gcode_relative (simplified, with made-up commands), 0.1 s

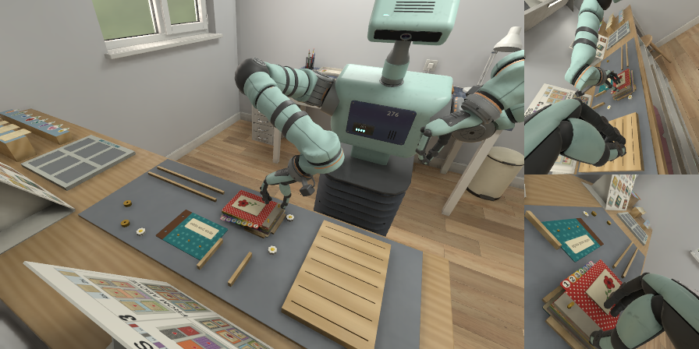R 521 -168 896, 0 0 -100, 1 -100 0, 31, tips 13 17 105, 18 61 106, 3 60 105. L 384 127 1053, 0 0 -100, -54 84 0, 0, tips 12 -34 104, 18 -42 105, 4 -41 105. Base. Camera 979 37 1345, -72 -38 -58, -48 88 2

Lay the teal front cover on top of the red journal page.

T1 G91 G1 X0.0 Y0.0 Z0.0 A0.0 B0.0 C0.0 S46.6
T1 M100 (thumb) 0.0 -10.2 -1.0
T1 M100 (index) -2.2 9.7 -1.8
T1 M100 (middle) 0.0 -8.5 -15.3
